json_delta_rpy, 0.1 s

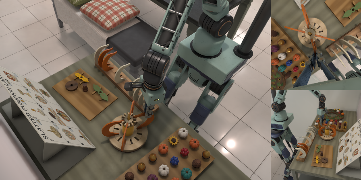R 472 60 140, 0 0 -100, -42 -91 0, 4. Base. Camera 888 368 939, -45 -42 -79, -73 68 6

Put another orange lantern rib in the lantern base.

{"arm": {"position": {"x": 0.1, "y": 0.0, "z": -2.4}, "grip": 0.00}}
